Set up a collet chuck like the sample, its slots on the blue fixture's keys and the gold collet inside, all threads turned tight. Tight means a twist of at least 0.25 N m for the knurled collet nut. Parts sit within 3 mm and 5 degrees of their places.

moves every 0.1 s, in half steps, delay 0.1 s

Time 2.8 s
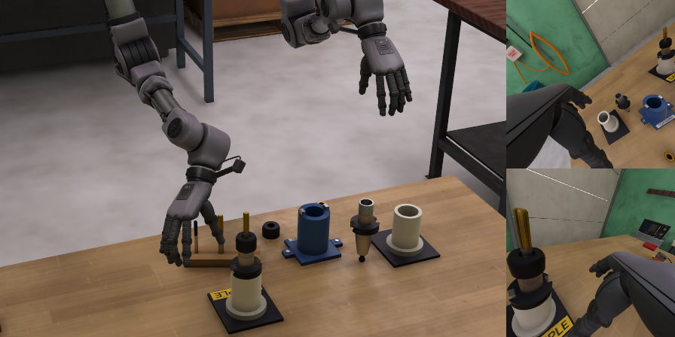C529 R476746608522593470437490423096t515488623i526605624m505606625r484606622l460602603e436683709 L571696682500600500464500593097t515512623i526395624m505394625r484394622l460398603e535685771

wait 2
Lr501511501l500502501
Lr504542494l505524507
Lr505563467l511553495
Lr503549448l512559467
Lr501520458l507537454
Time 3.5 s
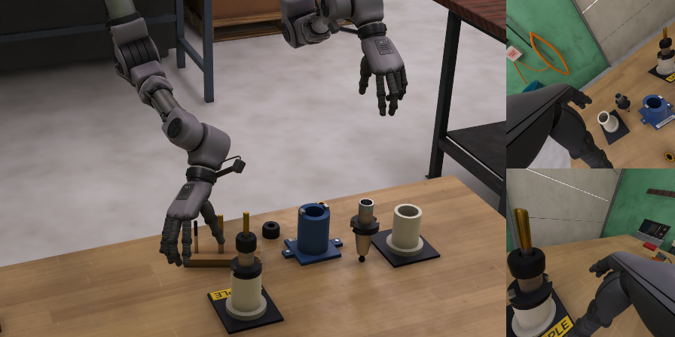C529 R476746608522593470437490423096t515488623i526605624m505606625r484606622l460602603e436683709 L570696682500600500464500593097t515512623i526395624m505394625r489458590l472453596e535685771

Lr500503480l501509467
Lr500501493l499498485
Lr500500495l500499494
B500500495
B499500484
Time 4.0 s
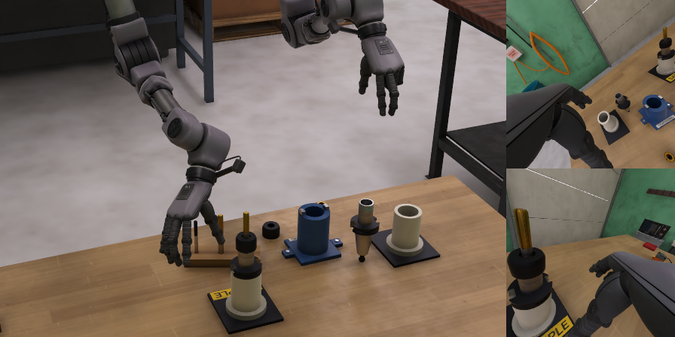C529 R475746608522593470436490424096t515488623i526605624m505606625r484606622l460602603e436683709 L570696682500600500465500594097t515512623i526395624m505394625r489460567l473462560e535685770

B498500467
B497499451
B496499438
B496499431
B495500426
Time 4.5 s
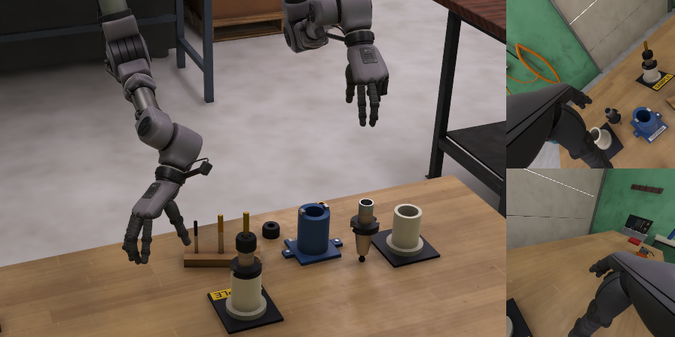C529 R449746609516593466424490436096t515488623i526605624m505606625r484606622l460602603e428683715 L555696665500600500482500598097t515512623i526395624m505394625r489460566l473463560e536685758

B496499428
B496499433
B497499441
B497500454
B498500469
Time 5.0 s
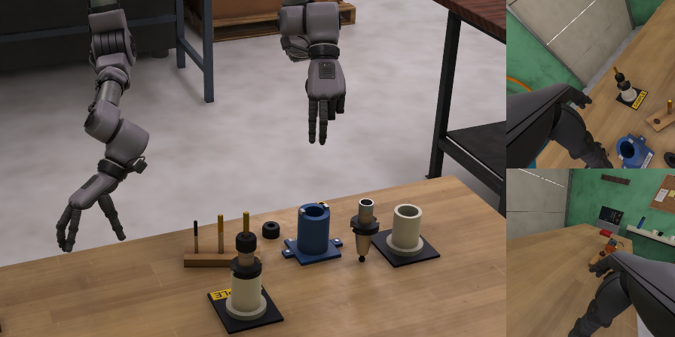C529 R416746617508593464411490455096t515488623i526605624m505606625r484606622l460602603e419683726 L532696648500600500504500600097t515512623i526395624m505394625r489460566l473463560e534685743

B499500486
hold
hold
hold
hold
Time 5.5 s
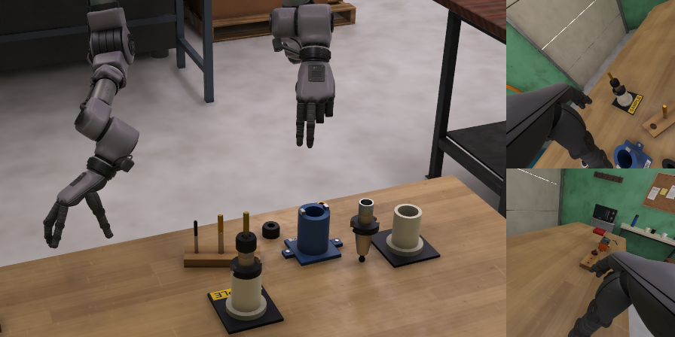C529 R412746618507593463410490457096t515488623i526605624m505606625r484606622l460602603e419683727 L530696646500600500507500600097t515512623i526395624m505394625r489460566l473463560e534685742

L518508497500498500500
L538518494500494500500t500498501i500501501m500502500
L565532489500490500500t500496501i500502500l500500499
L581546485500486500500t500484504i500508502m500508501r500500498l500500498
L591556484500484500500t500499500i500501500m500502500r500501500l500500499
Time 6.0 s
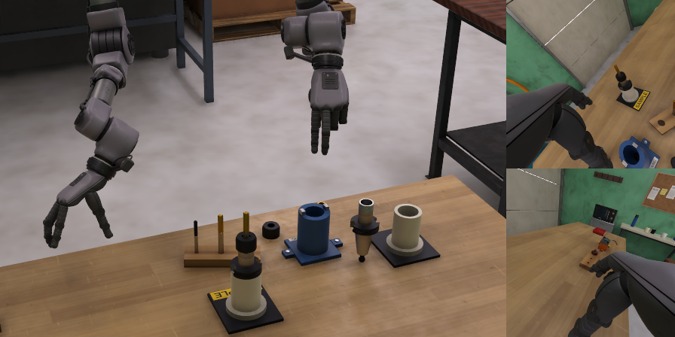C529 R412746618507593463410490457096t515488623i526605624m505606625r484606622l460602603e419683727 L541702644500600500500500600093t515506625i525401626m505397626r489460566l473463559e551680745

L591566484500480500500t500500499i500500499m500504500r500500501l500500501
L581576487498480501500t500501498i500497498m500504499r500500501l500500501
L571584487498480501500t500497500i500497498
L554584492499484498500i500496498m500504500
L538578494499486498500t500498499i500497498m500503500
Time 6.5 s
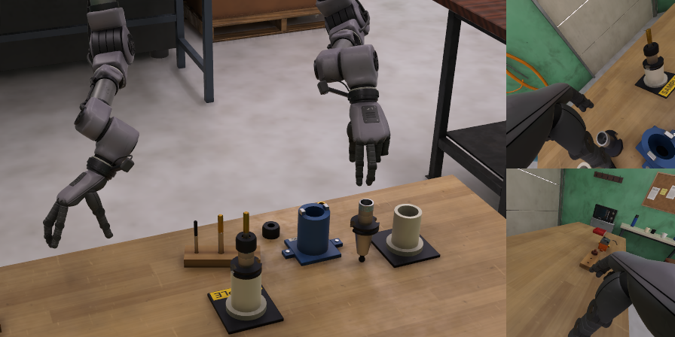C529 R412746619507593463410490457096t515488623i526605624m505606625r484606622l460602603e419683727 L561721641500600501484499599085t515503625i525405627m505403625r489460566l473463560e560675747

L518566497498490499500t500494501i501495499m500504501r500500499
L508552498498494499500t500479501i500502500m500511500r500500497l500500498
L502530499t500499500i501494498m500499500r500499500l500499500
L500510500500498500500t500505499i500498498m500497500r500500501l500500501
L500500500t500510499i500499499l500500501
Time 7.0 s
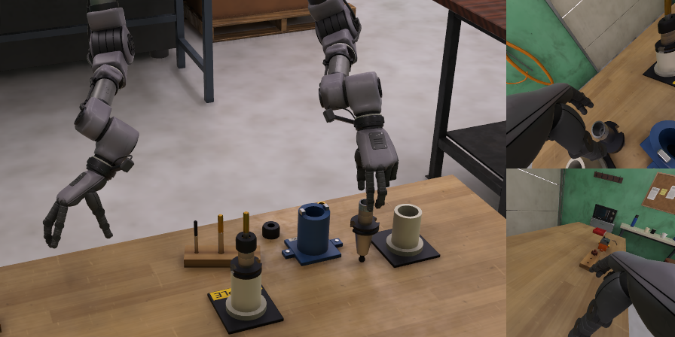C529 R412746618507593463410490457096t515488623i526605624m505606625r484606622l460602603e419683727 L564732641500600500479500598077t515496625i525402626m505407625r489460565l473462559e555678746

Li500503500
L500502500i500503500
L500516500
L500532500
L500552500
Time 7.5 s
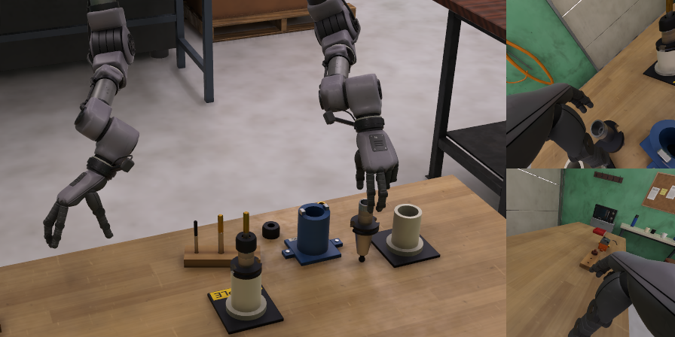C529 R412746618507593463410490457096t515488623i526605624m505606625r484606622l460602603e419683727 L564736641500600500479500598080t515500625i525406626m505406626r489460566l473462560e553678746

L500562500t500499500m500501500
L498558501t500498500
L500544500t500488501i500505501m500506500r500500498l500500498
L502538501t500499500i500502500m500502500r500500501l500501500
L500530500t500500499i500503500m500501500r500500501l500500501
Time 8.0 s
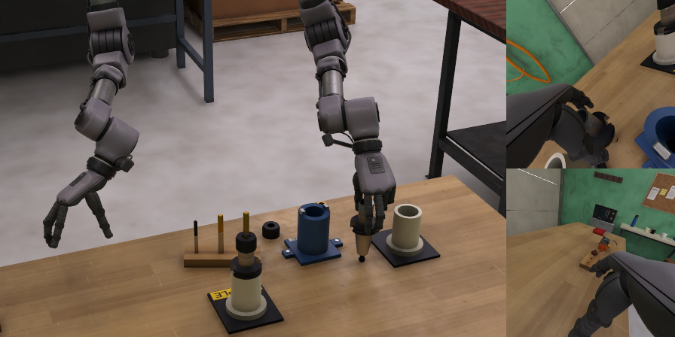C529 R412746619507593463410490457096t515488623i526605624m505606625r484606622l460602603e419683727 L564749641500600500479500598070t515494625i525409626m505410626r489460565l473463559e547681743

L498518499t500503499i500501499r500500501l500500501
Lt500491500i500502500m500505499r500500499l500499499
Lt500501500m500500499r500500499l500500499
Lt500499500i500501500m500501500r500499500l500500501
Lt500498500i500503500m500503501r500500501l500500501
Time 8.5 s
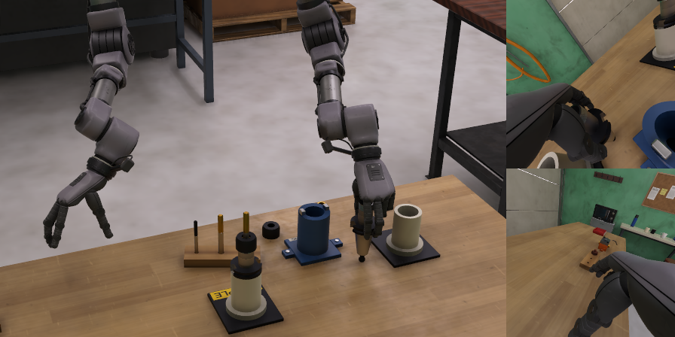C529 R412746618507593463410490457096t515488623i526605624m505606625r484606622l460602603e419683727 L564751641500600500479500598069t515494625i524411626m505411625r489460566l473462559e546682742

Lm500505501
Lt500496500i500504500m500505500
Lt500501500m500505500
Li500503500m500505500
Li500504500m500500499
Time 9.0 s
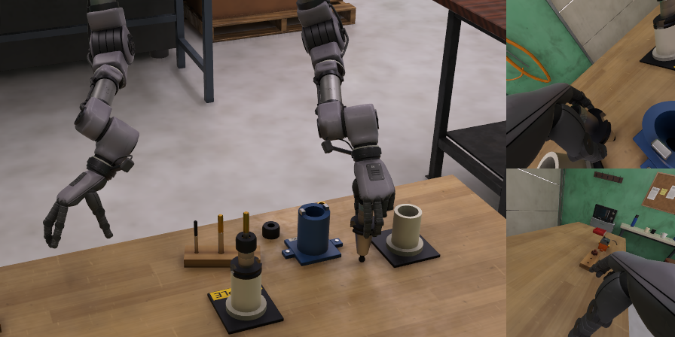C529 R412746618507593463410490457096t515488623i526605624m505606625r484606622l460602603e419683727 L564751641500600500479500598062t515493625i524415626m505417626r489460567l473462560e546682742

Li500504500
Li500504500m500499500
Lt500493500m500504500r500500499
Lt501475497i499511499m500513498r500500497l500500498
Lt503459491i499519497m500519495
Lt504457489i498522496m500521494r500500497l500500497
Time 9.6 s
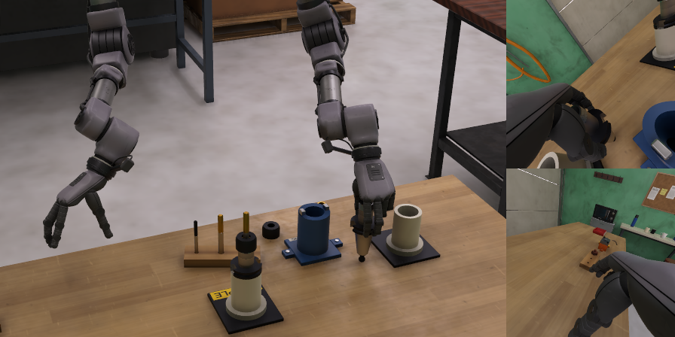C529 R412746618507593463410490457096t515488623i526605624m505606625r484606622l460602603e419683727 L564751641500600500479500598057t515490624i524418626m505418625r489460564l473462558e546682742

Lt504456487i498525495m500524493r500500497
Lt504456487m500525493r500500497l500500498
Lr500500497l500500498
Lr500500497l500500498
L502498501
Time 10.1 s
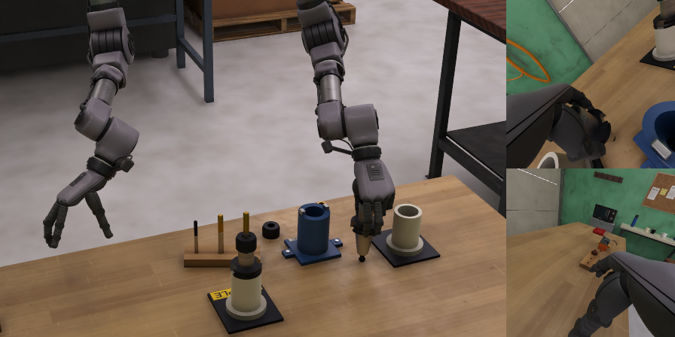C529 R412746618507593463410490457096t515488623i526605624m505606625r484606622l460602603e419683727 L564751641500600500479500598056t514489624i524419626m505418625r489460559l473462555e546682742

L501488502t505456487r500499498l500499498
L500474500
L496452499500498500500
L491432498498496499500r500499498l500499498
L478412504499494498500
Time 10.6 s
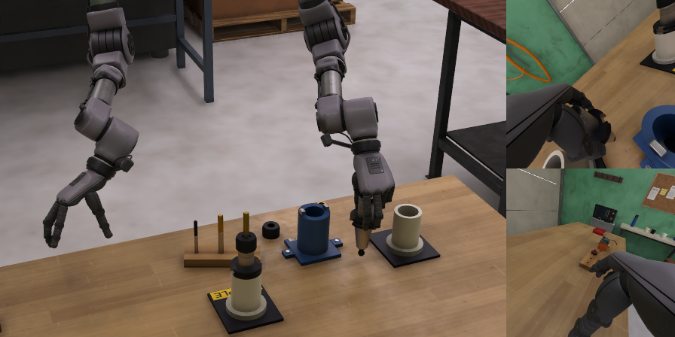C529 R412746619507593463410490457096t515488623i526605624m505606625r484606622l460602603e419683727 L563744642500600500477500597056t514489625i524419626m505419625r488459557l473461552e548681745

L466404513500492500500
L451402517500490500500
L440410524500490500500
L430422527501490502500
L430436527501492502500
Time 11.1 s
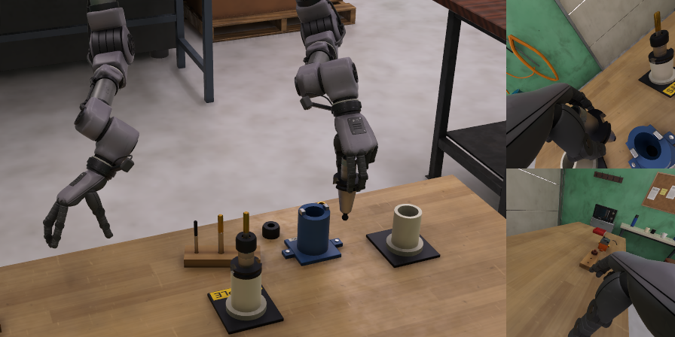C529 R412746619507593463410490457096t515488623i526605624m505606625r484606622l460602603e419683727 L550722647500600500469500595056t514489625i524419626m505419625r488458556l472460551e543682752

L436454525500492500500
L442470522500494500500
L458494515
L475506509500498500500
L490506503
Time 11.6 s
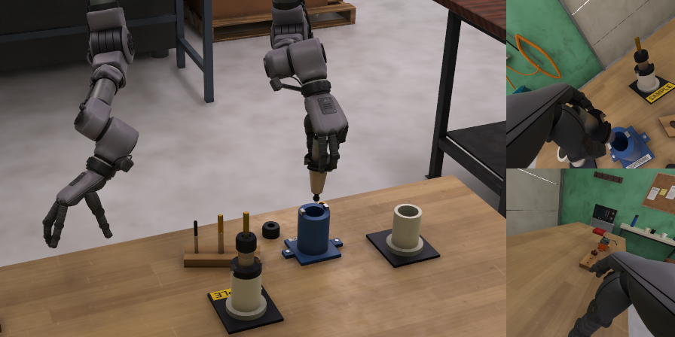C529 R412746619507593463410490457096t515488623i526605624m505606625r484606622l460602603e419683727 L537718652500600500465500594056t514489625i524419626m505419625r488458556l472460551e525686754

hold
L501494498
hold
hold
hold
L501494498
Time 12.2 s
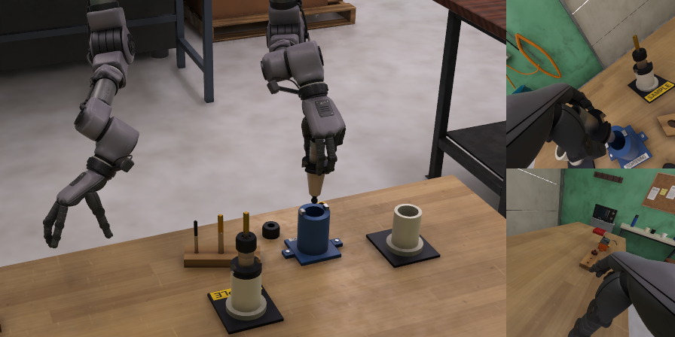C529 R412746619507593463410490457096t515488623i526605624m505606625r484606622l460602603e419683727 L537719652500600500464500593056t514489625i524419626m505419625r488458556l472460551e524686755

L503494497
hold
hold
Lt506455487r500499500l500499499
hold
L499502498
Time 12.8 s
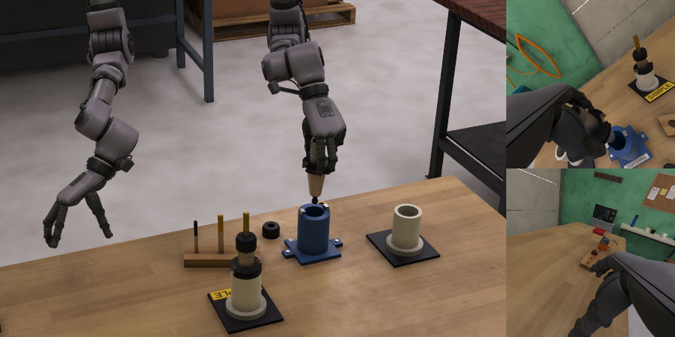C529 R412746619507593463410490457096t515488623i526605624m505606625r484606622l460602603e419683727 L537719652500600500464500593056t515490625i524419626m505419625r488458556l472460551e524686755

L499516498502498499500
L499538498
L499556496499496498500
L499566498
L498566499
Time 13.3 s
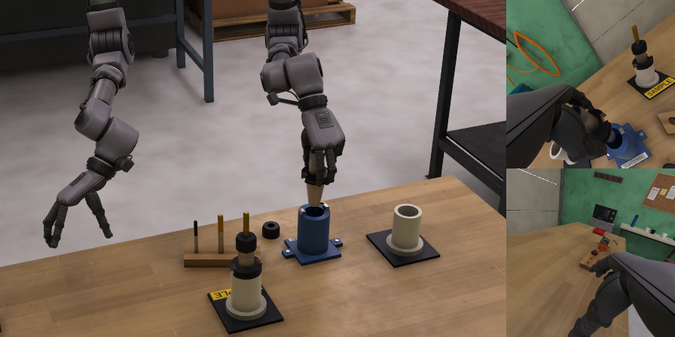C529 R412746619507593463410490457096t515488623i526605624m505606625r484606622l460602603e419683727 L537729651501600500462500593056t516490625i524419626m505419625r488457556l472460550e522686755

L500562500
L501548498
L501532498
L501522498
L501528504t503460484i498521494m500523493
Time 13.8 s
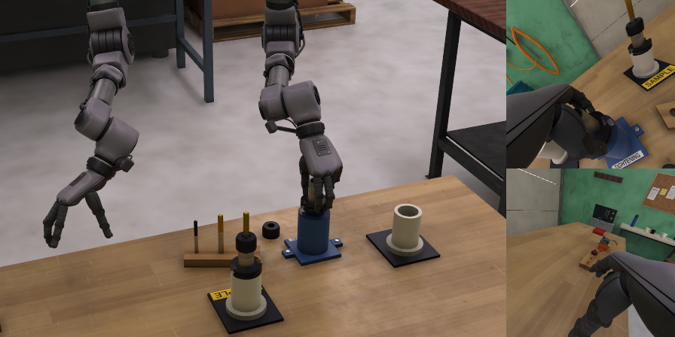C529 R412746618507593463410490457096t515488623i526605624m505606625r484606622l460602603e419683727 L536743651501600500462500593023t518472623i522435623m505434622r488457556l472460550e520686754

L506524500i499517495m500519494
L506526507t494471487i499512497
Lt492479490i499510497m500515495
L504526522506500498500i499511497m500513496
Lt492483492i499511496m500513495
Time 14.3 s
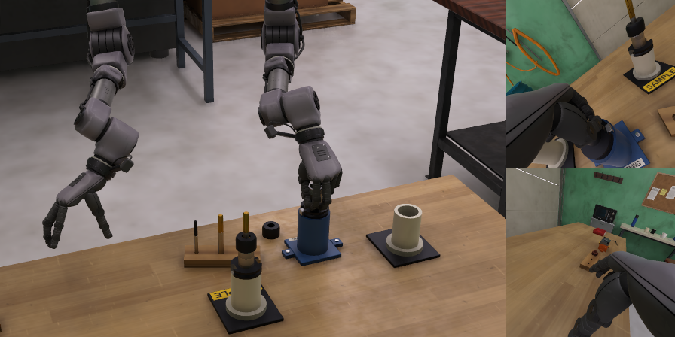C529 R412746618507593463410489457096t515488623i526605624m505606625r484606622l460602603e419683727 L536744648501600498462502593000t529452616i521447621m505444621r488457554l472460550e520686753

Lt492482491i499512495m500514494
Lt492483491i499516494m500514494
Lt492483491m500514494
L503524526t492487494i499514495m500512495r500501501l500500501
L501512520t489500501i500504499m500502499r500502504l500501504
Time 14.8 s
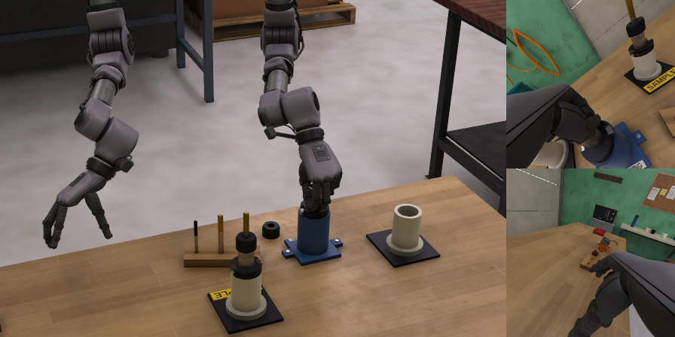C529 R412746618507593463410489457096t515488623i526605624m505606625r484606622l460602603e419683727 L536744648501600498462503593000t529448617i521447623m505447623r488457556l472460550e520686753

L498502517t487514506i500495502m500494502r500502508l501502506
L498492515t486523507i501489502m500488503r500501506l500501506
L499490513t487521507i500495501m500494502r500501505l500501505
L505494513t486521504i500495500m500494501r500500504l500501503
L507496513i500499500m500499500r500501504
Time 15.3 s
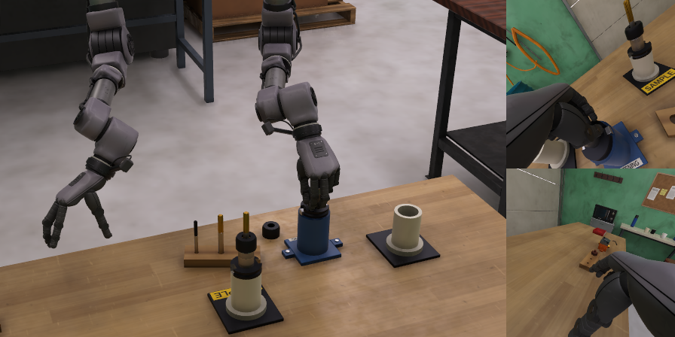C529 R412746618507593463410489457096t515488623i526605624m505606625r484606622l460602603e419683727 L535741648501600499462501593015t521467625i522438625m505437626r489460564l473462559e519687752

Lt487515500i500496500m500496500
Lt487515498i501493500m500494499
Lt492512497i501491500m500491500
Lt500508499i501490500m500490500
Lt506503500i501489500m500489500
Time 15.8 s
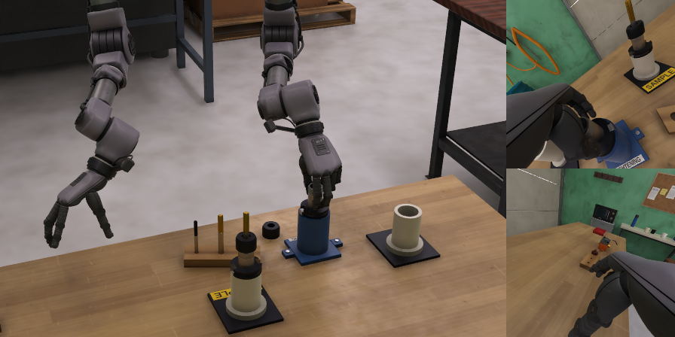C529 R412746618507593463410490457096t515488623i526605624m505606625r484606622l460602603e419683727 L536741650501600500462500593047t508488623i523427625m505427625r489460566l473462559e520686753

Lt507502501i501489500m500489500
Lt505502501i501492500
Lm500496500
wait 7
L498500501
hold
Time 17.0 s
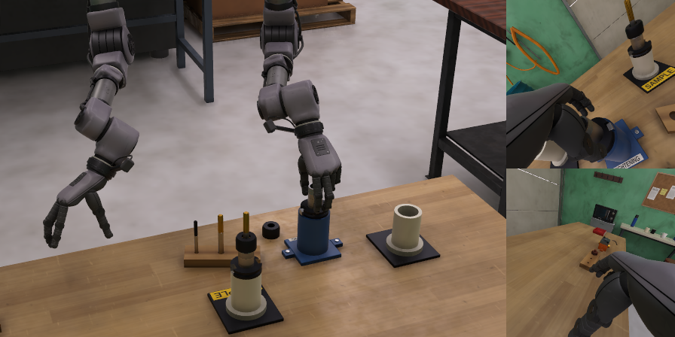C529 R412746618507593463410490457096t515488623i526605624m505606625r484606622l460602603e419683727 L536741650501600500462500593061t515491625i524416625m505416625r489460566l473462559e520686753

hold
hold
L500484500
L500466500
L500450500
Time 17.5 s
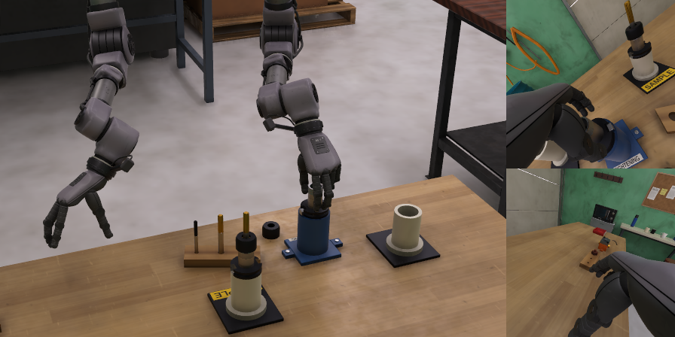C529 R412746618507593463410490457096t515488623i526605624m505606625r484606622l460602603e419683727 L535738650501600500462500593061t515491625i524416625m505416625r489460566l473462559e520686753

L500442500
L500438500
L501442504500502500500t500498500i500501500m500501500
L508456529499516496500t500495500i500502500m500502500r500500499
L513476559500532492500t500499500i500501500
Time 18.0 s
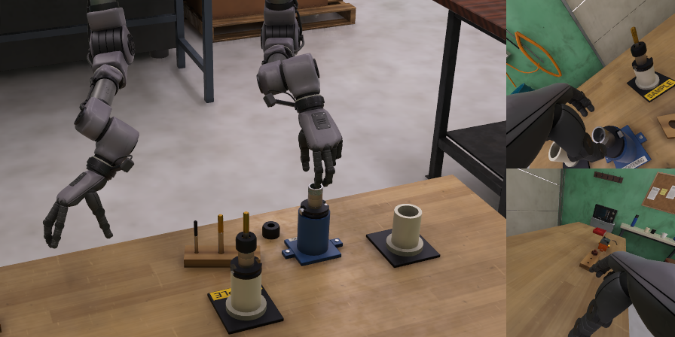C529 R412746618507593463410490457096t515488623i526605624m505606625r484606622l460602603e419683727 L535724651501600500464501593060t515490625i524416625m505416625r489460566l473462559e520686754

L518506582499544488500t500496500i500502500m500502500
L520528590496552486500t501488499i500506500m500506499r500499498l500500498
L520544590496558486500t500498500i500503500m500502500r500500501l500500501
L518554584496560486500t500493499i500505499m500505499r500500499l500500499
L517562572496560486500t500504500i500501500m500500501r500500501l500500501
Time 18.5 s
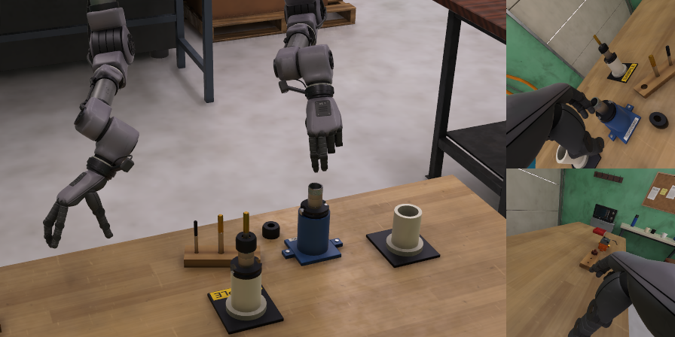C529 R413746619507593463410490457096t515488623i526605624m505606625r484606622l460602603e419683727 L540730673513599494513504599046t515482624i523422625m505421625r489460565l473462559e540674780

L516570568496560486500t500501500i500501500m500501500
L514578560495558487500
L511584551495556487500i500501500m500502500
L508584537497550488500t500496500i500502500m500502500
L506574523497540490500t500499500i500501500m500501500
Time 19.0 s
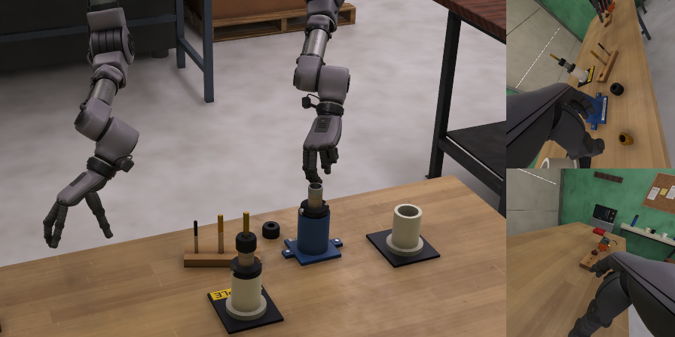C529 R412746619507593463410490457096t515488623i526605624m505606625r484606622l460602603e419683727 L544750687519597482559503580045t515483624i523423625m505424625r489460566l473462559e550667786

L501560512498530492500t500496500i500502500m500502500
L500544506498522494500t500501500i500501500m500501500
L501524502
Lm500499500
L500500500
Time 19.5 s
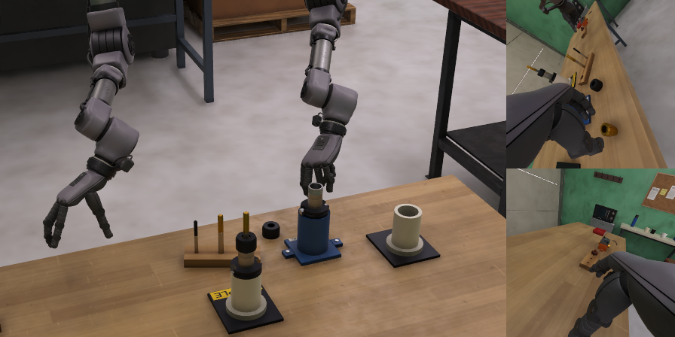C529 R412746618507593463410490457096t515488623i526605624m505606625r484606622l460602603e419683727 L544760689520595478572501570043t515482624i523425625m505424625r489460566l473462559e550669782

hold
L498502501
L500512500
L500524500t500498500i500501500m500502500
L500530500t500497500m500501500
L500532500t500492499i500503500m500504499r500500498l500500499
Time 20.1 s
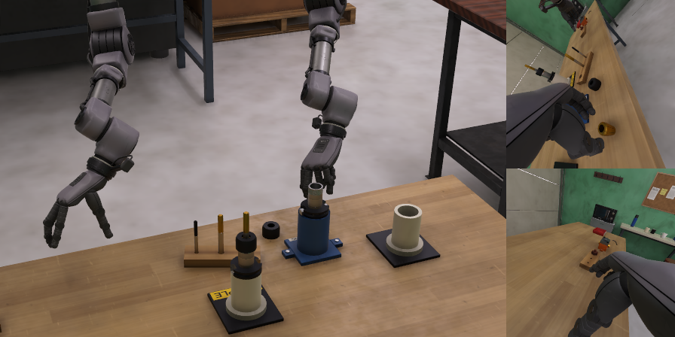C529 R412746618507593463410490457096t515488623i526605624m505606625r484606622l460602603e419683727 L544763689520596478572501570042t515481624i523425625m505425625r489460566l473462559e548671781

L500528500t500498500m500502500r500500501l500500501
L500524500t500498500r500500501l500500501
L498514501t500492499i500504500m500504500r500500499l500500499
L500506500t500499500i500501500m500501500r500501500l500500499
Lt500503500r500500501l500501500
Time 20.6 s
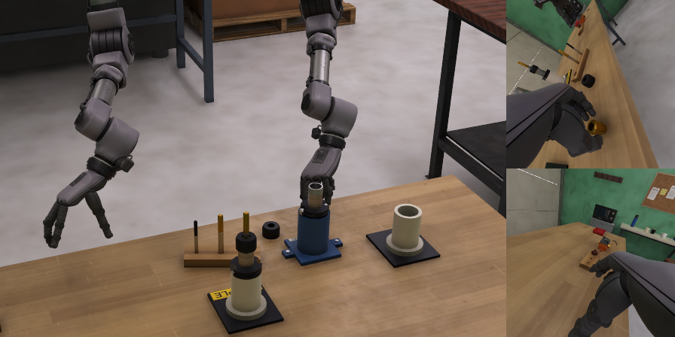C529 R412746618507593463410490457096t515488623i526605624m505606625r484606622l460602603e419683727 L544769689520595478572501570029t515473624i523429625m505429625r489460565l473462559e546673778

Lt500502501i500501500m500501500r500500501l500500501
Lt500497500i500504500m500504500
Lt500496500
Lt500496500i500504500m500504500
Lt500497500i500504500m500504500
